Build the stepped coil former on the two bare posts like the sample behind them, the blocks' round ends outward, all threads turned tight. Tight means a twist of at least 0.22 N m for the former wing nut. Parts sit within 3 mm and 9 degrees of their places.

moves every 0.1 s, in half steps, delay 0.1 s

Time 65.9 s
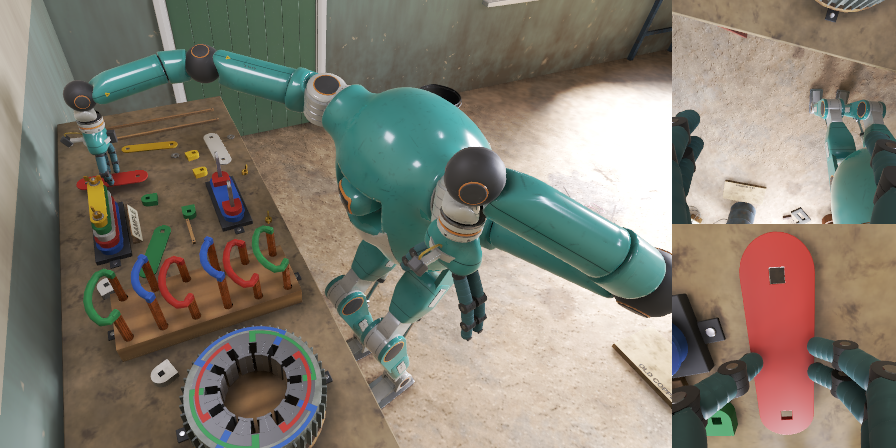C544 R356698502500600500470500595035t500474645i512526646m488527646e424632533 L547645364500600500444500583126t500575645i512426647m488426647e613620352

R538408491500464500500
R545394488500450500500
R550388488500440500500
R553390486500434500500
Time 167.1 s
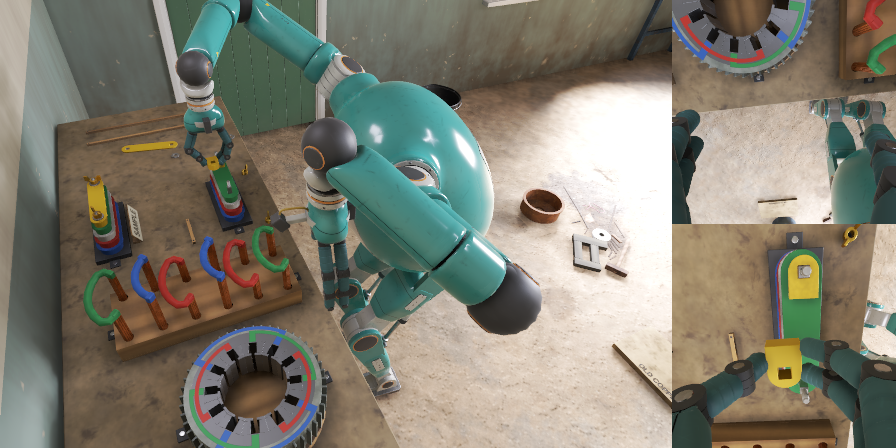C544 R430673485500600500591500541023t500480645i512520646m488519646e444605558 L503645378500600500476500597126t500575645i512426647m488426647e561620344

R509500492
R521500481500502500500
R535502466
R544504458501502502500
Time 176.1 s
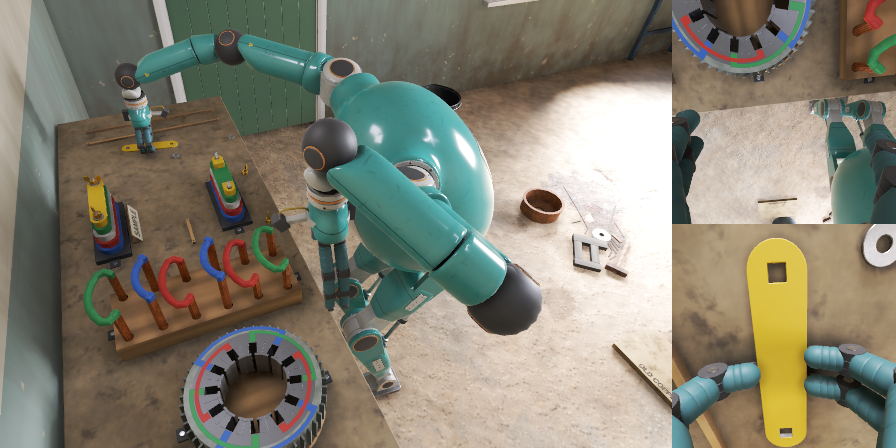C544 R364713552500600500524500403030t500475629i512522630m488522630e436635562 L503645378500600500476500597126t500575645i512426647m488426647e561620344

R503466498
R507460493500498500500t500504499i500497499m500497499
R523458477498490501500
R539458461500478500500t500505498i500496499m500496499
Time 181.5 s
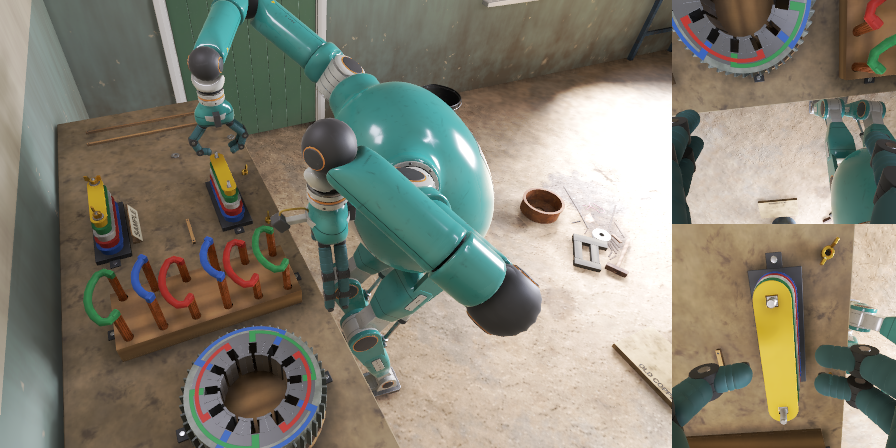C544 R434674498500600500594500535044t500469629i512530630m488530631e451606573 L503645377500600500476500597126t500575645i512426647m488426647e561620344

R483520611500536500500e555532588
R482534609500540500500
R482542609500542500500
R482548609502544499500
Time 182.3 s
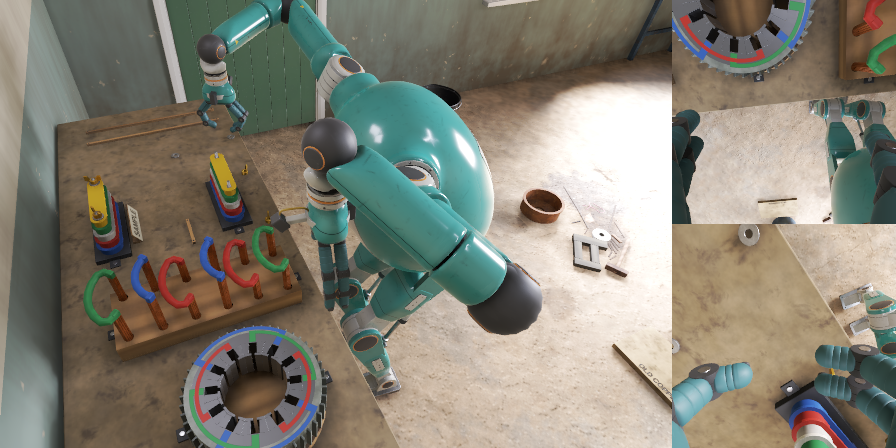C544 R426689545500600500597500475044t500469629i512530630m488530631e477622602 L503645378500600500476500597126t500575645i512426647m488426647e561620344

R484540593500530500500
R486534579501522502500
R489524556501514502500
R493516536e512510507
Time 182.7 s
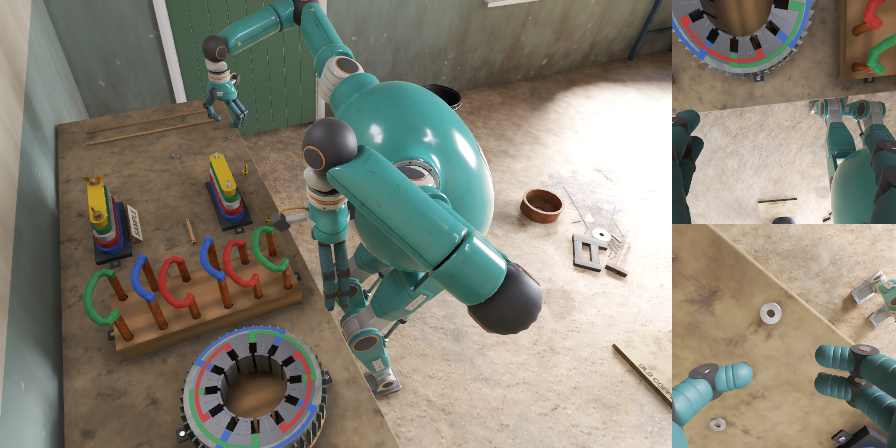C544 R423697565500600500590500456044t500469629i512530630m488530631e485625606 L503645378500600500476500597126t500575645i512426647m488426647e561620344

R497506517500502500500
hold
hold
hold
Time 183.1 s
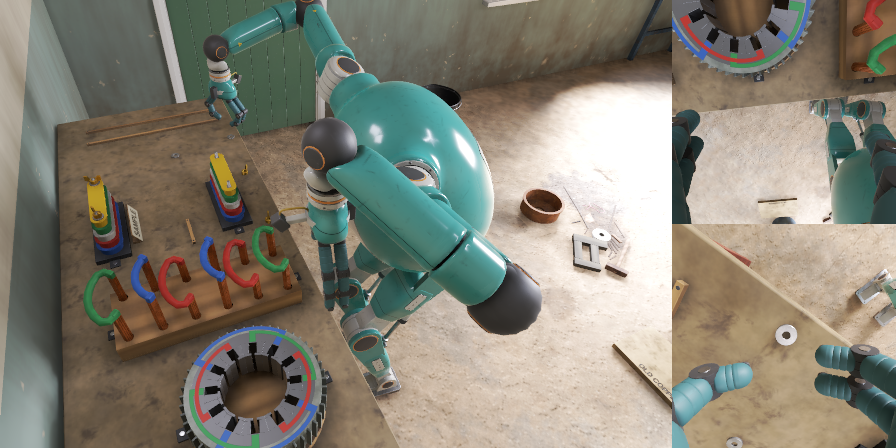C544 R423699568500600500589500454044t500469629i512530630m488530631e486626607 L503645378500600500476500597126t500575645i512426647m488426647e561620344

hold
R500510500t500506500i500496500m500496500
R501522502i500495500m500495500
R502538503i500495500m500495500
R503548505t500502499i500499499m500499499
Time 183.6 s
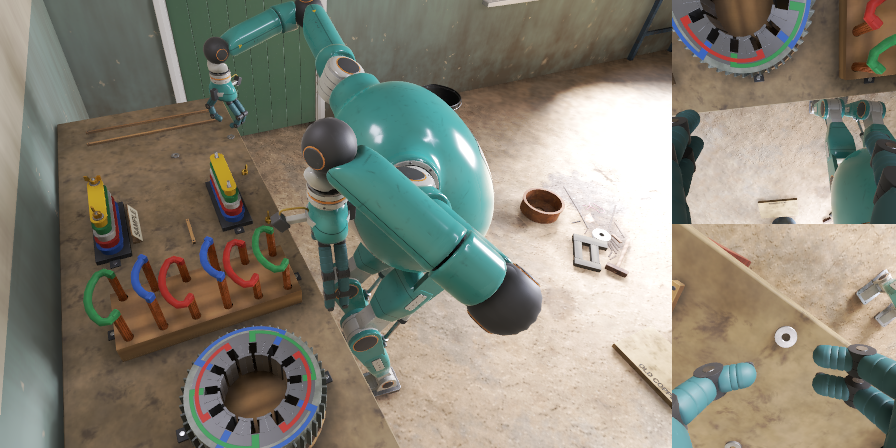C544 R423702568500600500589500454036t500474629i512526630m488526630e485626606 L503645378500600500476500597126t500575645i512426647m488426647e561620344

R502546503t500507497i500495498m500495498
R501538502t500499500i500499500m500499500
R500530500t500504499i500494499m500494499
R500522500t500497501i500501501m500501501
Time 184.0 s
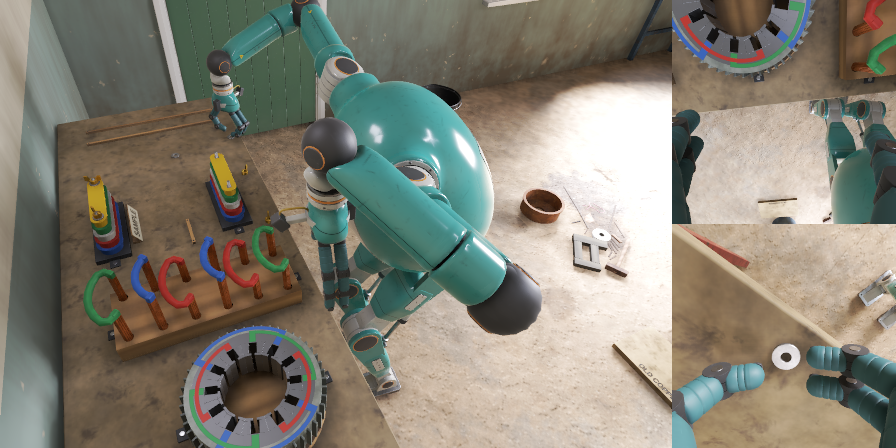C544 R424711569500600500589500455029t500477628i512523630m488523630e483626606 L503645378500600500476500597126t500575645i512426647m488426647e561620344

R500512500t500498501
hold
hold
R500500500
Rt500505500i500496500m500496500
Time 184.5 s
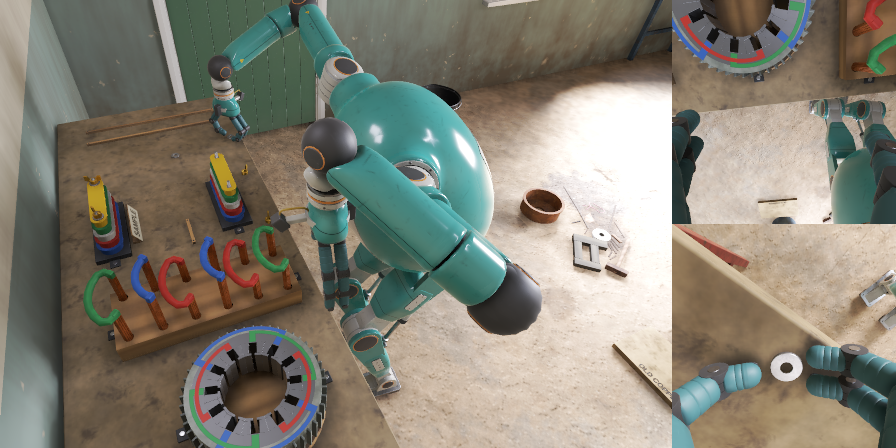C544 R424713569500600500589500455032t500475629i512524630m488524630e482626605 L503645378500600500476500597126t500575645i512426647m488426647e561620344

R500502500t500506500
R500504500i500496500m500495500
Ri500496500m500496500
Rt500502501i500496501m500496501
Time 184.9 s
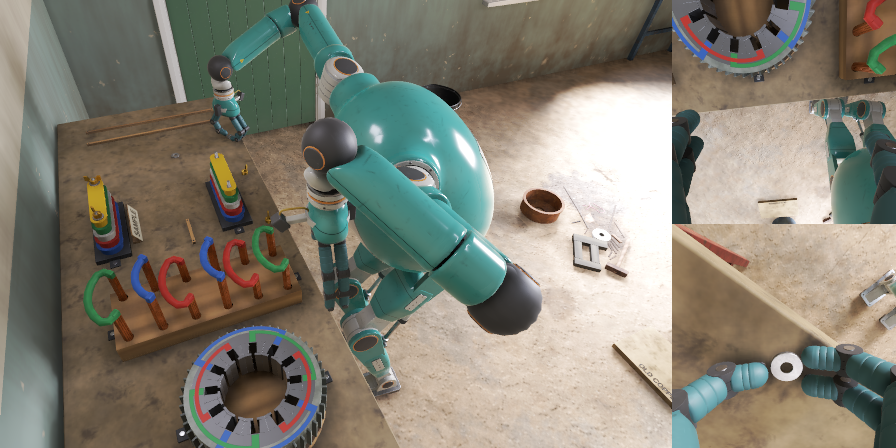C544 R423713569500600500589500455022t500480629i512519630m488519630e482626605 L503645378500600500476500597126t500575645i512426647m488426647e561620344

Ri500496501m500496501
Rt500503501i500496501m500496501
Rt500503500i500495500m500495500
Rt500504500i500495500m500495500
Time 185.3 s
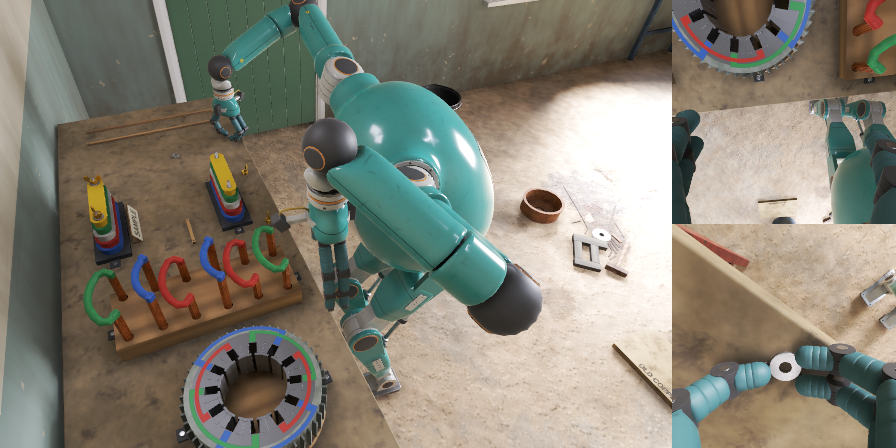C544 R423713569500600500589500455016t500482630i512515631m488515631e482626605 L503645377500600500476500597126t500575645i512426647m488426647e561620344

Rt500500499i500499499m500499499
Rt500502498i500498498m500498498
hold
Rt500503499i500497499m500497499
hold
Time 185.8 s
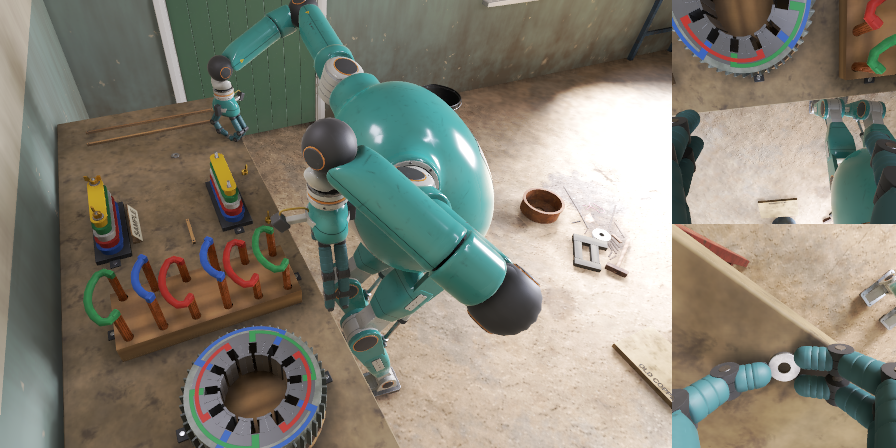C544 R424713569500600500589500455016t500482629i512515630m488514630e482626605 L503645378500600500476500597126t500575645i512426647m488426647e561620344

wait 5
R501492502
R501480502
R501468497
R502460489
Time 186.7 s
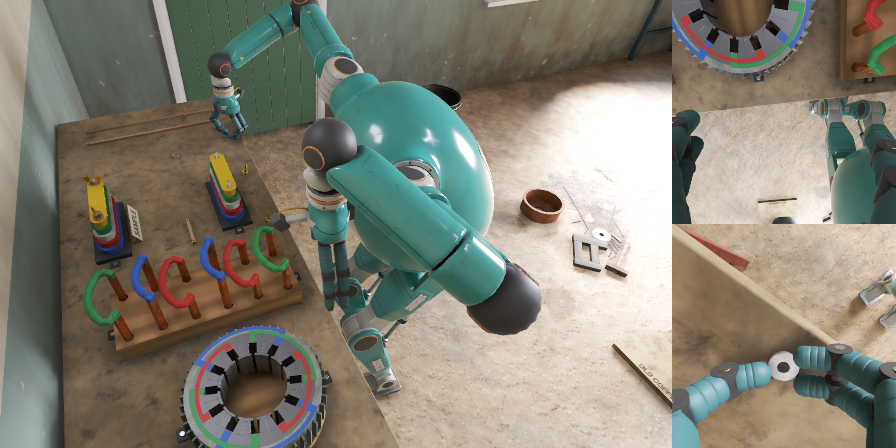C544 R424710569500600500589500455015t500482630i512514630m488514631e484626606 L503645378500600500476500597126t500575645i512426647m488426647e561620344

R504454471500494500500
R510452450500490500500
R514446428502484499500
R517440411502478499500
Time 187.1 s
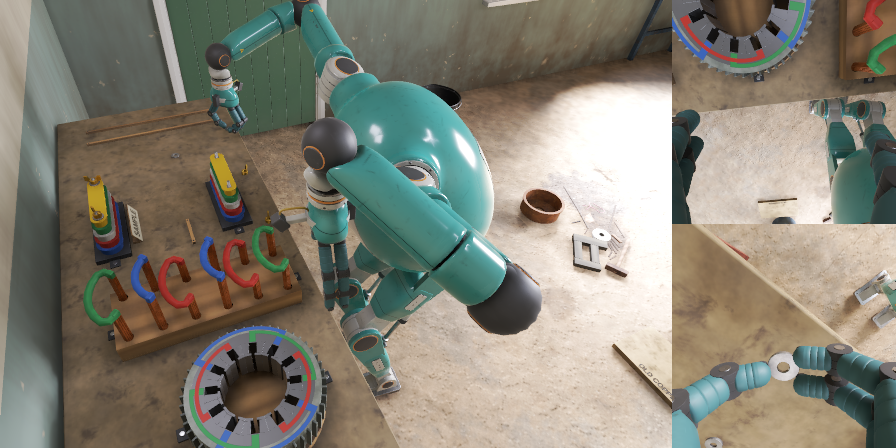C544 R425699559500600500592500461015t500482630i512514630m488514631e482624605 L503645378500600500476500597126t500575645i512426647m488426647e561620344

R520438404500474500500
R519436403500472500500
R520436404500470500500e448470463
R520436402499468498500e445462455
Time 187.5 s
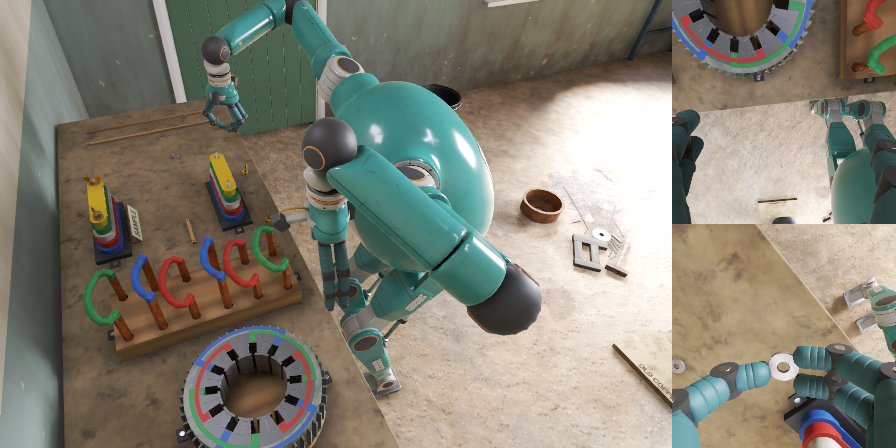C544 R429685538499600500598501481015t500482630i512514630m488514631e472620599 L503645378500600500476500597126t500575645i512426647m488426647e561620344

R519442400499466498500e443456445
R520452397500466500500e442454436
R521468392500466500500e439456425
R522484386500466500500e437460415
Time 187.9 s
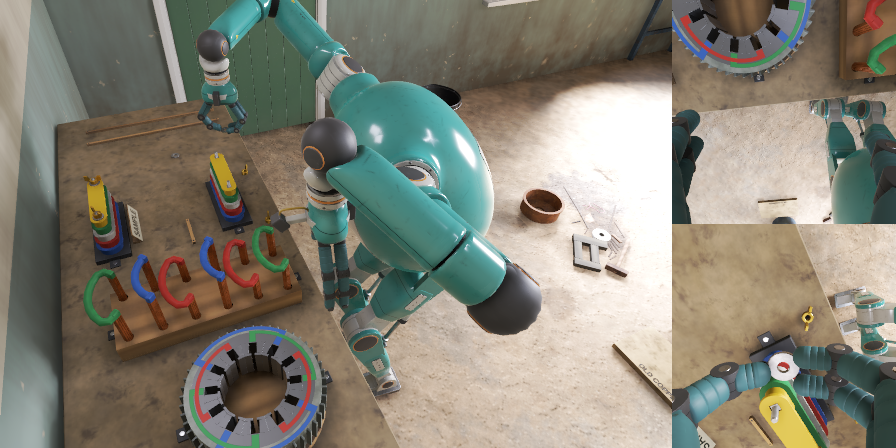C544 R434675515499600501600501506015t500482630i512514630m488514631e459610585 L503645378500600500476501597126t500575645i512426647m488426647e561620344

R521500384499468498500e439468406
R521510384499468498500e443472398
R520514387500472500500
R521512389498474501500
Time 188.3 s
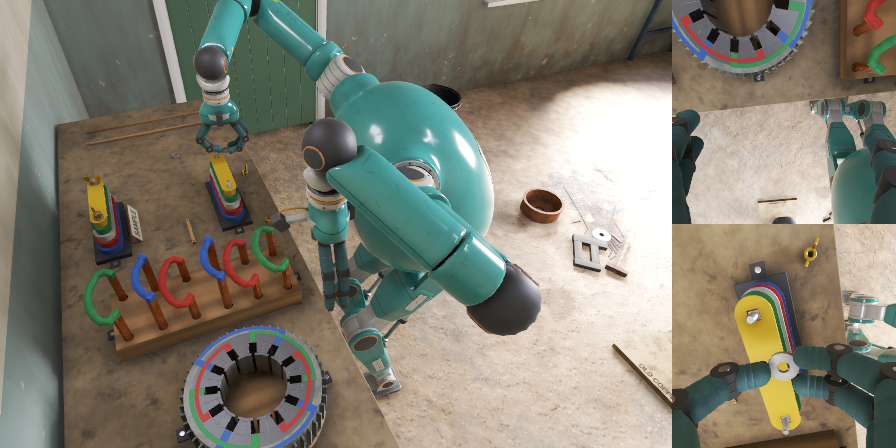C544 R438676490500600501596500529015t500482630i512514630m488514631e446604562 L503645378500600500476501597126t500575645i512426647m488426647e561620344

R518510398497480499500
R516508414497484499500
R512506439498490501500
R506504462500494500500
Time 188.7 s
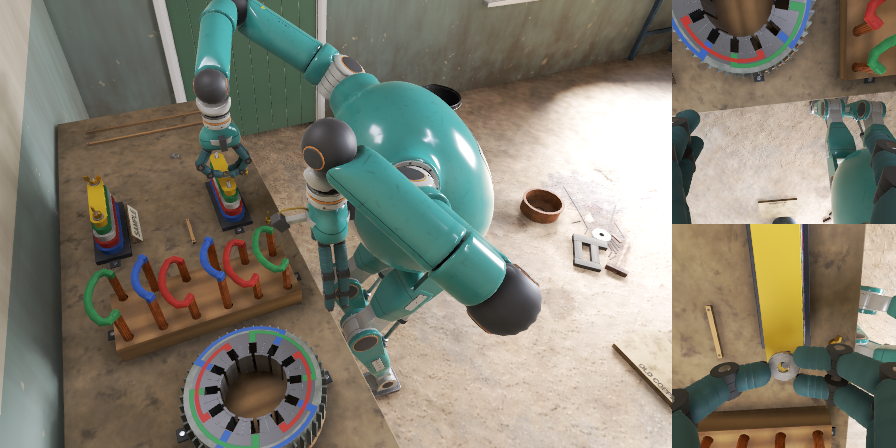C544 R441678471500600500591500541015t500482630i512514630m488514631e441603544 L503645377500600500476500597126t500575645i512426647m488426647e561620344

R503502483e500494483
hold
R500500500498500501500
R498500501
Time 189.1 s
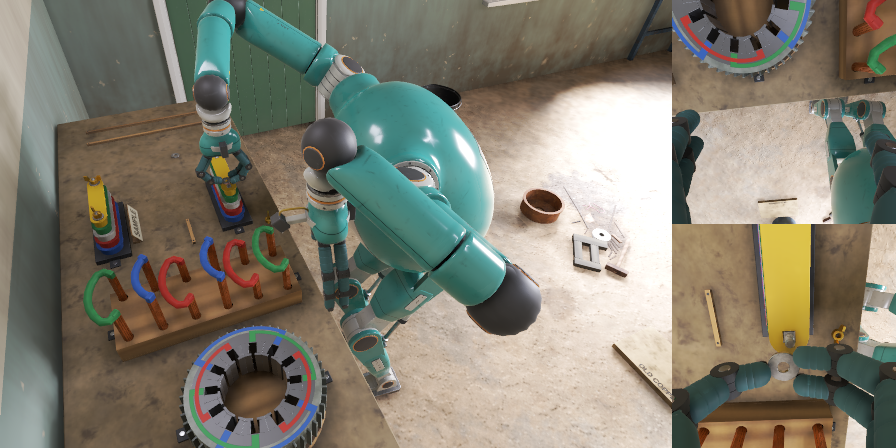C544 R442678469500600500591500542015t500482630i512514630m488514631e441602542 L503645378500600500476500597126t500575645i512426647m488426647e561620344

R499500503
R500500507
R501502512
R501502516499500503500
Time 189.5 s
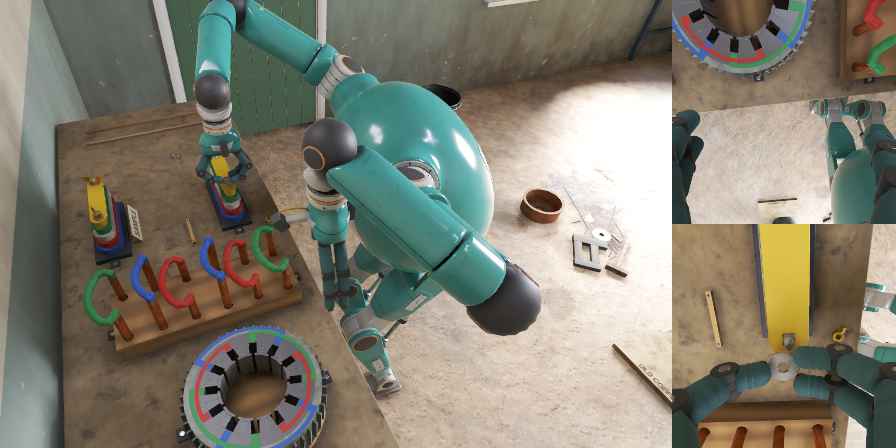C544 R442678470500600500591501542015t500482630i512514630m488514631e441603543 L503645378500600500476500597126t500575645i512426647m488426647e561620344

R500504514
R500506510
R499512503
R500514500
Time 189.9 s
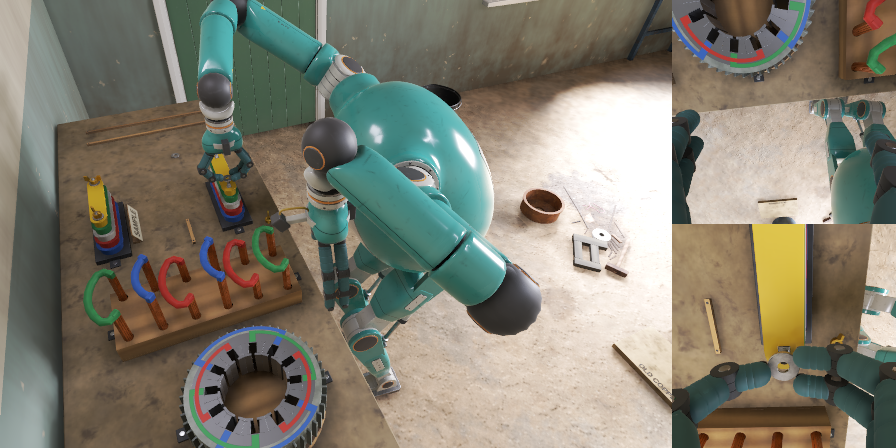C544 R442680472498600500591502542015t500482630i512514630m488514631e441603546 L503645378500600500476500597126t500575645i512426647m488426647e561620344

R500516500
R500516500
R500516500
R500516500
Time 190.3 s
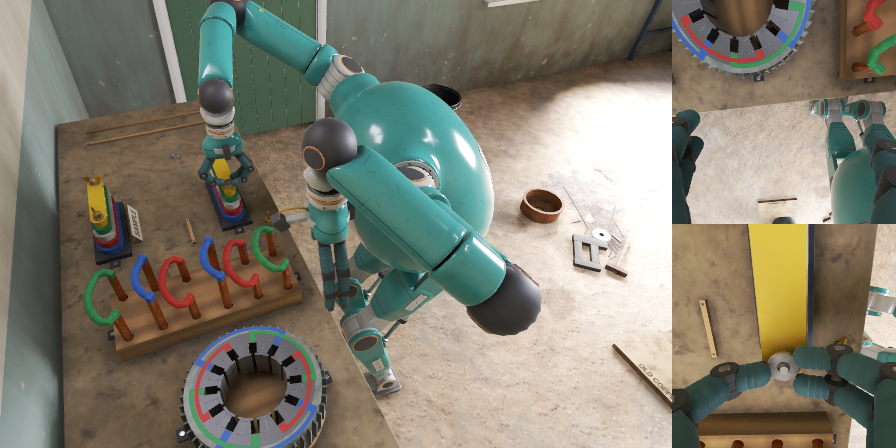C544 R442683472498600500591502542015t500482630i512514630m488514631e440605545 L503645378500600500476500597126t500575645i512426647m488426647e561620344

R500514500
R500508500
hold
hold
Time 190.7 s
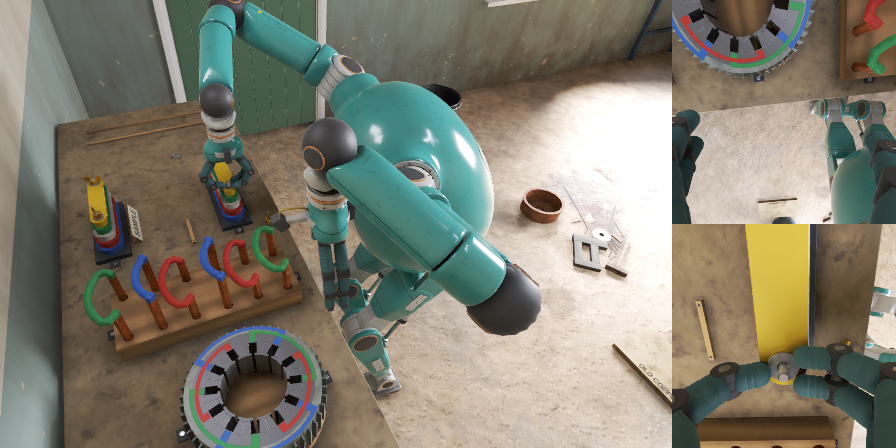C544 R442685472498600500591502542015t500482630i512515630m488514631e440605545 L503645378500600500476500597126t500575645i512426647m488426647e561620344

Rt500502499i500499500m500499500
R500500500t500500501i500499500m500499500
Rt500498500i500502500m500502500
Rt500497500i500503500m500503500
Rt500495500i500505500m500505500
R500496500t500493500i500508500m500509500
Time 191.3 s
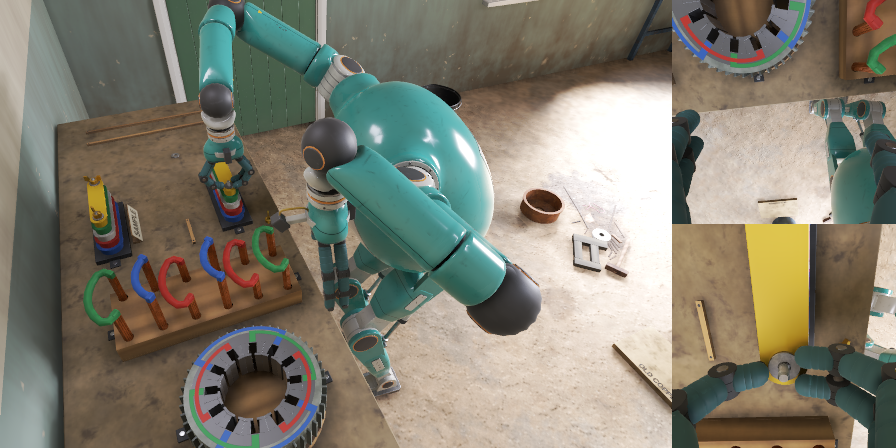C544 R442685472498600500591502542021t500479630i512517630m488516631e440605545 L503645378500600500476500597126t500575645i512426647m488426647e561620344

R500486500t500495500
R498472501
R495454506
R488446515500502500500i500501500
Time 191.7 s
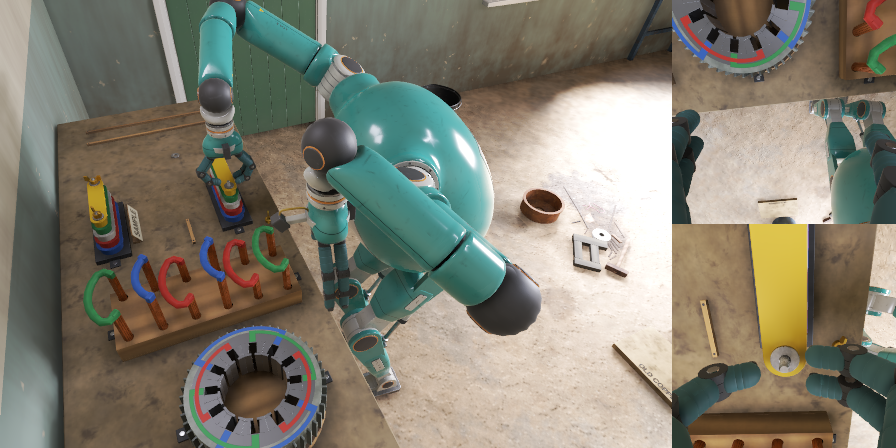C544 R441679473498600500591502542032t500474630i512523631m488524631e441603546 L503645378500600500476500597126t500575645i512426647m488426647e561620344

R470462537500508500500t500501500e517488539
R448482559500516500500
R431494581500524500500
R422498592502530499500
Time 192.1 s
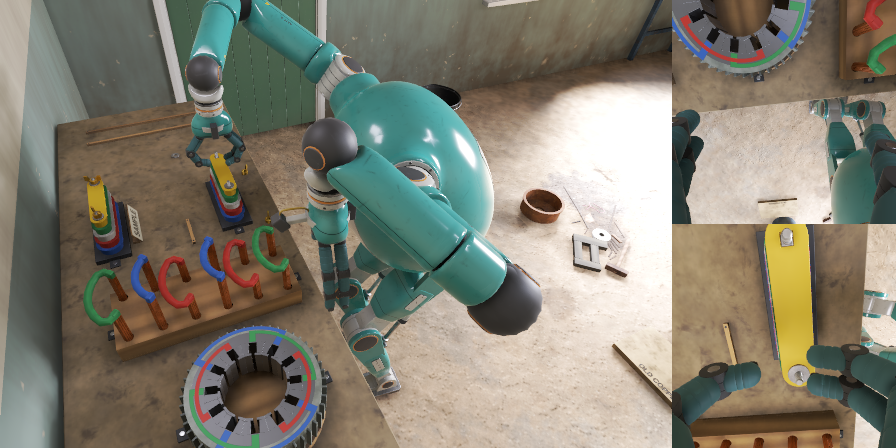C544 R431674485498600500595502531032t500475630i512524631m488524631e445604558 L503645378500600500476500597126t500575645i512426647m488426647e561620344

R418500597502536499500
R420504596500540500500e523520562
R420516593500542500500e520518551
R422530592500542500500e515522540
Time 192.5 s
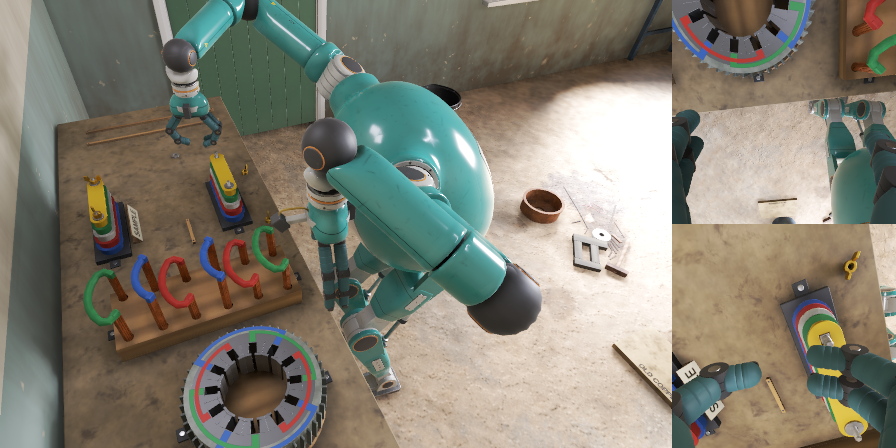C544 R414675506499600500600501503032t500475630i512524631m488524631e449608572 L503645378500600500476500597126t500575645i512426647m488426647e561620344

R424548588500542500500
R426558584500542500500
R430562582500540500500
R429562580500536500500
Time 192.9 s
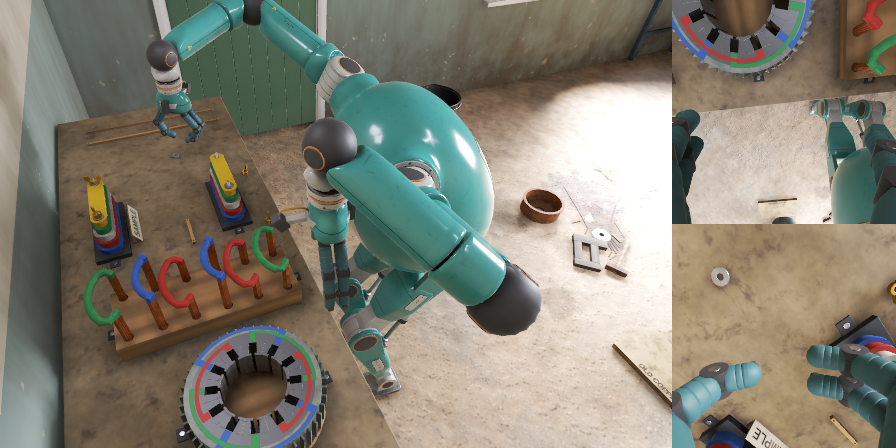C544 R398687525500600500596500472032t500475630i512524631m488524631e450615578 L503645378500600500476500597126t500575645i512426647m488426647e561620344

R435558575500530500500
R445550564500522500500e492518498
R459536547501514502500
R475522527501508502500
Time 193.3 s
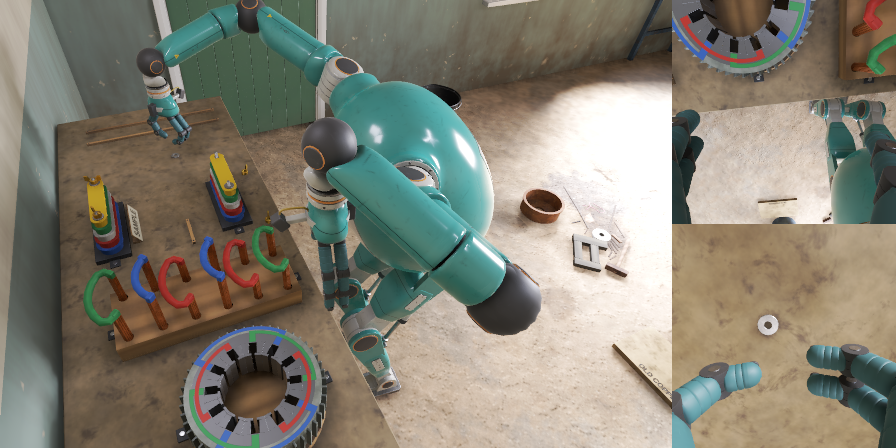C544 R386697539501600500590500456032t500475630i512524631m488524631e448620577 L503645378500600500476500597126t500575645i512426647m488426647e561620344

R489512512
hold
hold
hold
R501508502
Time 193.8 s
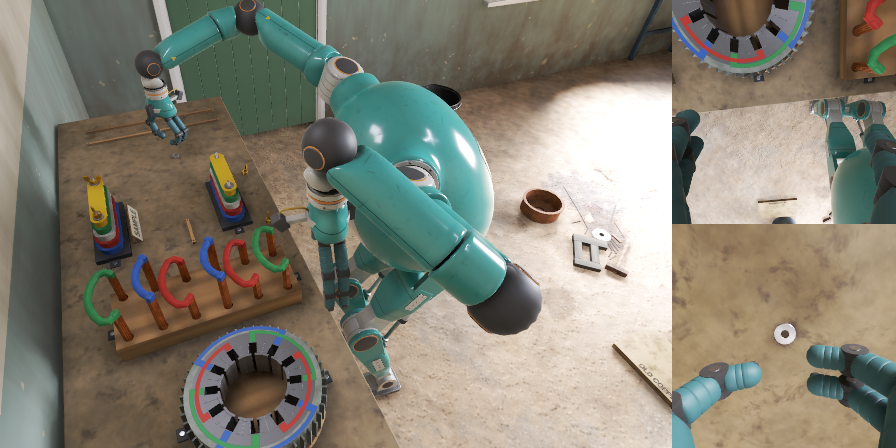C544 R385699540500600500589500454032t500475630i512524631m488524631e447621577 L503645378500600500476500597126t500575645i512426647m488426647e561620344

R502520503
R502538506
R502548506
R503546505
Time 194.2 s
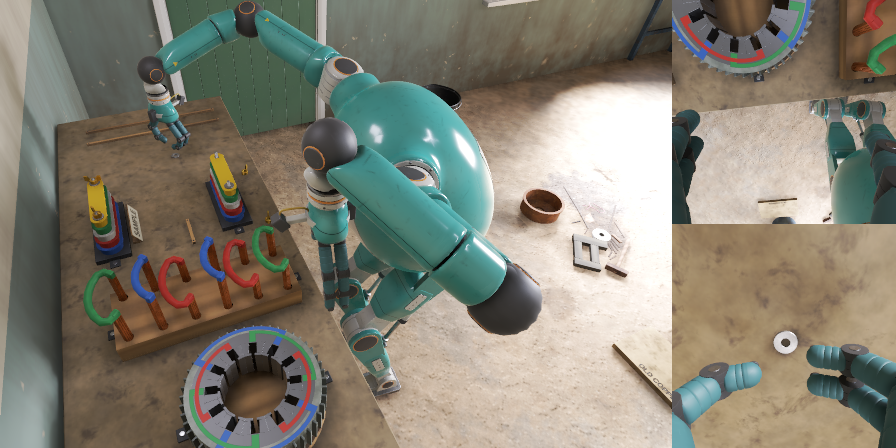C544 R385706542500600500589500454032t500475630i512524631m488524631e447623578 L503645378500600500476500597126t500575645i512426647m488426647e561620344

R501538502
R500530500
R500524500
hold
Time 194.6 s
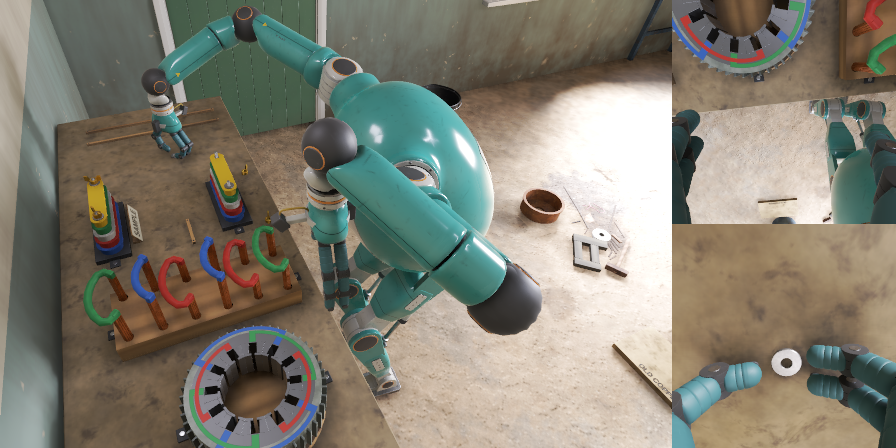C544 R386713542500600500589500455032t500475630i512524631m488524631e445626577 L503645378500600500476500597126t500575645i512426647m488426647e561620344

R500504500
hold
R500500500
Rt500504500i500496500m500496500
R500502500t500505500i500495500m500495500
R500504500i500495500m500495500
Rt500503500i500495500m500495500
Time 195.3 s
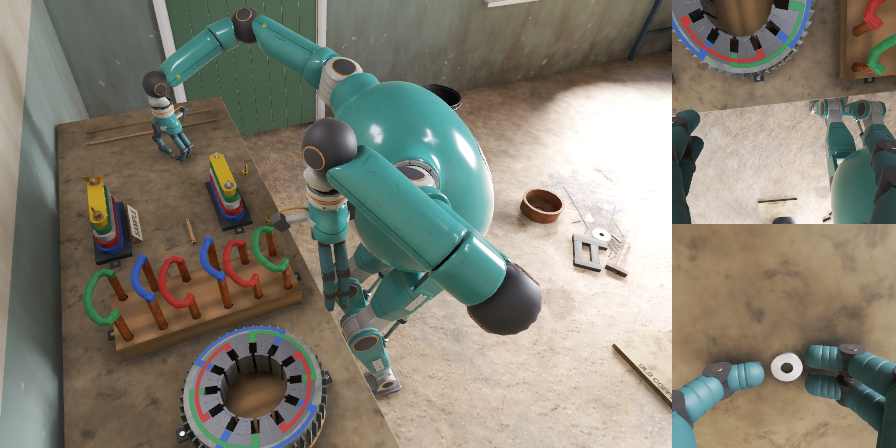C544 R386714542500600500589500455025t500479630i512520631m488521631e445626577 L503645378500600500476500597126t500575645i512426647m488426647e561620344

Ri500495500m500495500
Rt500502500i500495500m500495500
Rt500503500i500495500m500495500
Rt500504500i500495500m500495500
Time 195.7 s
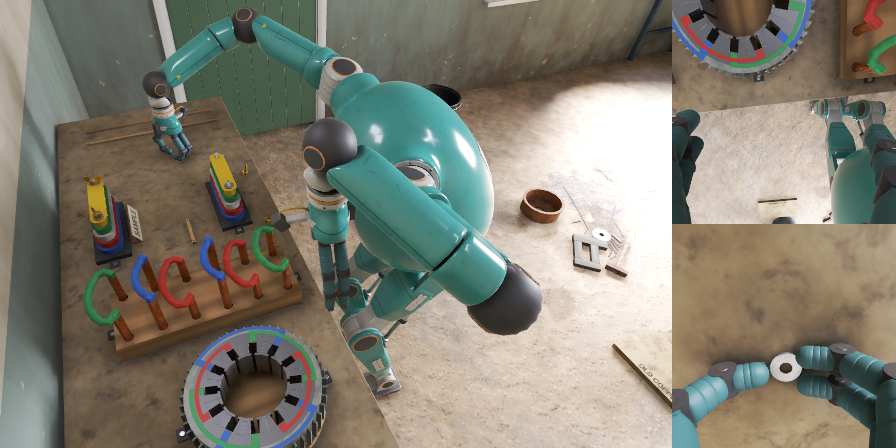C544 R386714542500600500589500455017t500481629i512515630m488515631e445626577 L503645378500600500476500597126t500575645i512426647m488426647e561620344

Rt500499500i500498500m500498500
Rt500501499i500499499m500499499
Rt500503498i500498498m500498498
hold
Rt500504499i500497499m500497499
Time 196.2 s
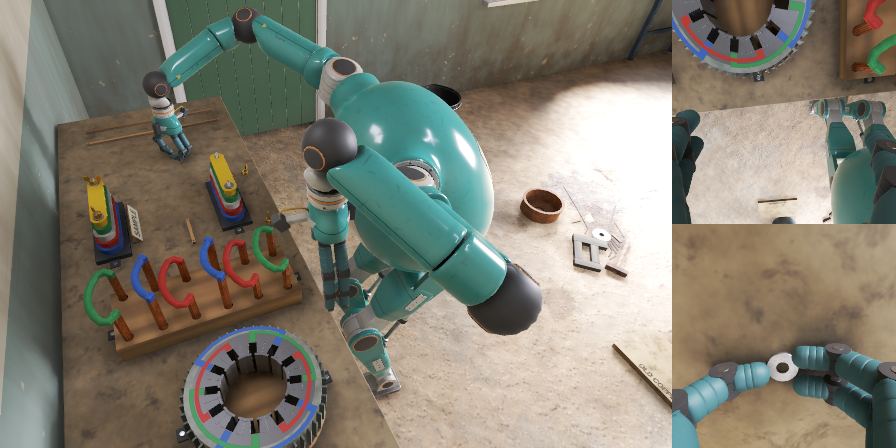C544 R386714542500600500589500455015t500482629i512514630m488513630e445626577 L503645378500600500476500597126t500575645i512426647m488426647e561620344

hold
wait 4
R500500500
R500492500
R500480500
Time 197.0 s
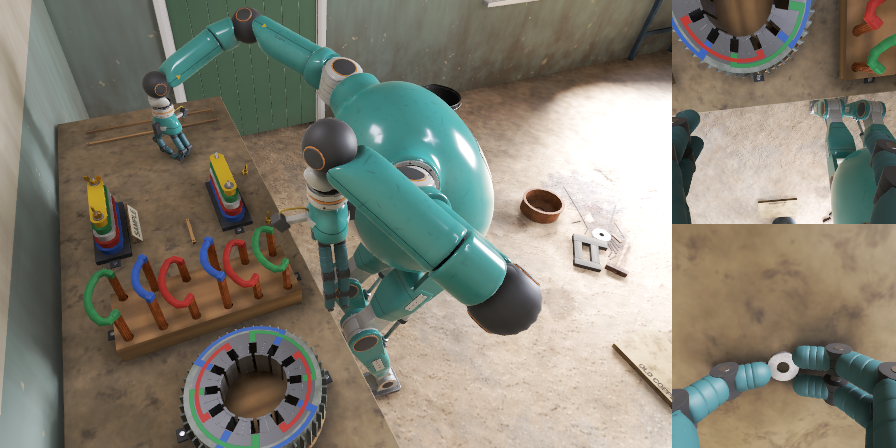C544 R386713542500600500589500455015t500482630i512514631m488513631e445626577 L503645378500600500476500597126t500575645i512426647m488426647e561620344

R503466498
R507458493
R518454480500494500500
R531450467500484500500
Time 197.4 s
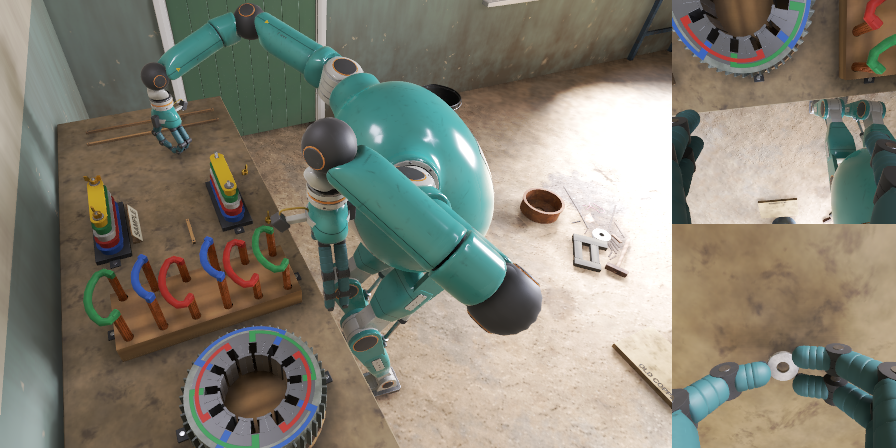C544 R388705540500600500590500456015t500482630i512514631m488513631e448623579 L503645378500600500476500597126t500575645i512426647m488426647e561620344

R549444452500472500500e517468508
R562436441500462500500
R567432435500456500500
R566432433500450500500
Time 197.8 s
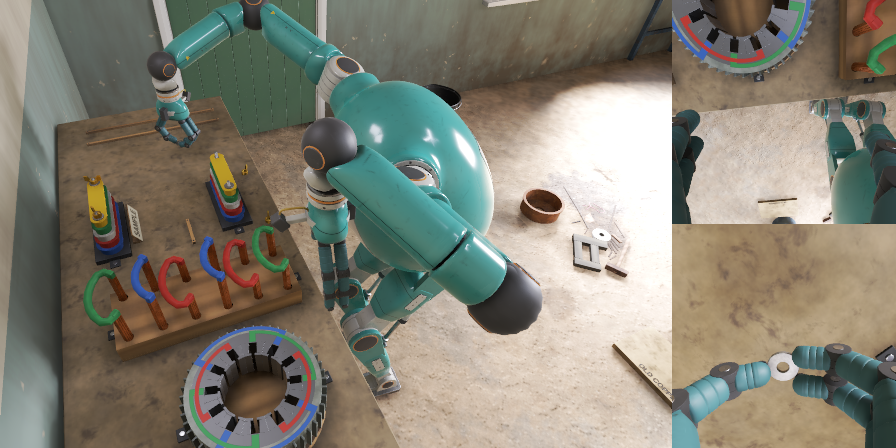C544 R399692528499600500598501480015t500482630i512514631m488513631e451617580 L503645378500600500476500597126t500575645i512426647m488426647e561620344

R566432433500448500500
R569436434501448497500
R573448429501450497500e496472476
R573464426500454500500e491474470
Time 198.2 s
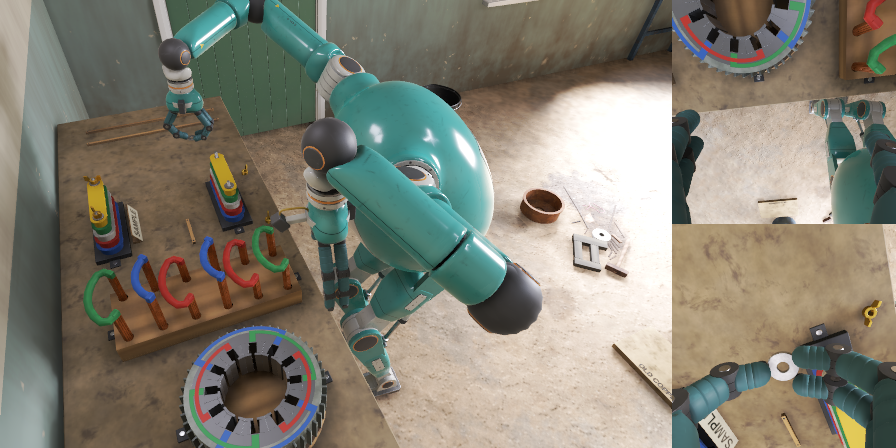C544 R414678513500600500598500519015t500482630i512514631m488513631e452611577 L503645378500600500476500597126t500575645i512426647m488426647e561620344

R568488432500462500500e487480467
R559506441499472498500e485486467
R543512456499482498500
R524510474500492500500
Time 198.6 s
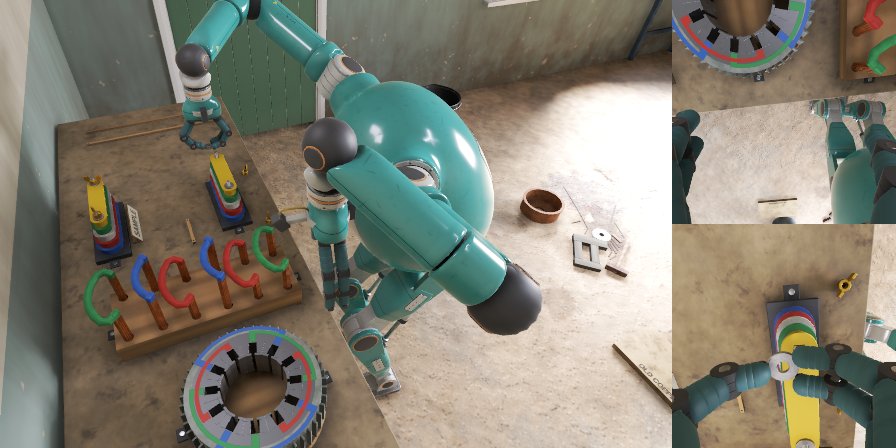C544 R427677500500600500592500540015t500482630i512514631m488513631e449608571 L503645378500600500476500597126t500575645i512426647m488426647e561620344

R511506488
R503502498499500498500
hold
hold
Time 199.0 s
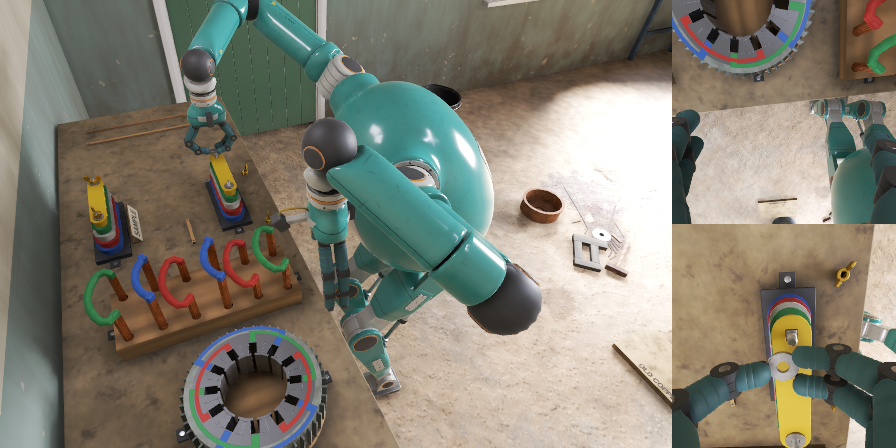C544 R428678498500600500591500541015t500482630i512514631m488513631e448608570 L503645378500600500476500597126t500575645i512426647m488426647e561620344

R500502507
R500502514
R501502519
R502504518
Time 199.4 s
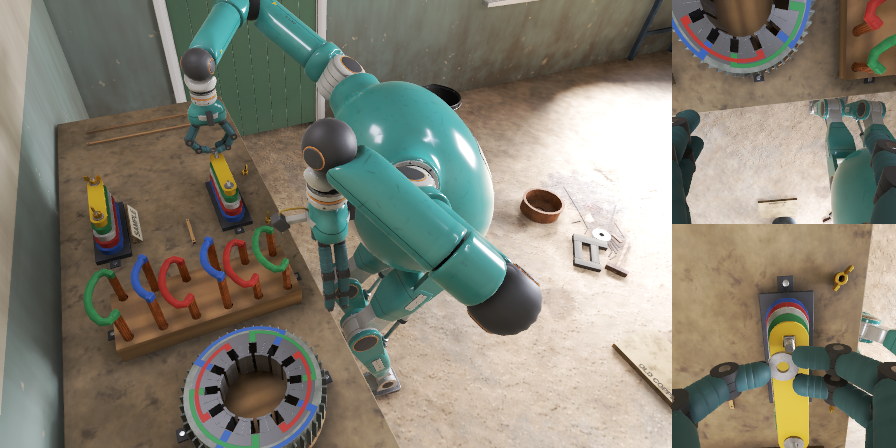C544 R428678501500600500591500541015t500482630i512514631m488513631e449608572 L503645378500600500476500597126t500575645i512426647m488426647e561620344

R502508511
R501512504
R500514500
R500516500
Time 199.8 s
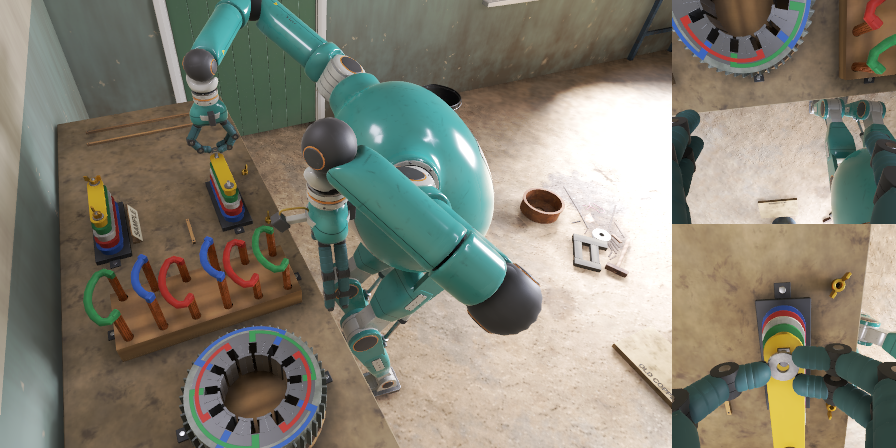C544 R429681502500600500591500541015t500482630i512514631m488513631e450609573 L503645378500600500476500597126t500575645i512426647m488426647e561620344

R500516500
R500516500499500503500
R500516500
R500514500500500500500
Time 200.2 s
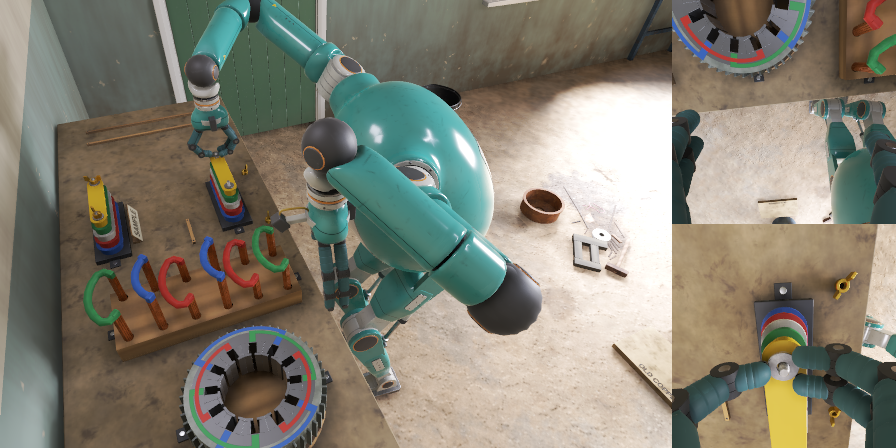C544 R429684502499600500591501541015t500482630i512514631m488513631e449611573 L503645378500600500476500597126t500575645i512426647m488426647e561620344

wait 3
Rt500502499i500498499m500499500
R500500500t500500501i500499500m500499500
Rt500498500i500502500m500502500
Rt500497500i500503500m500503500
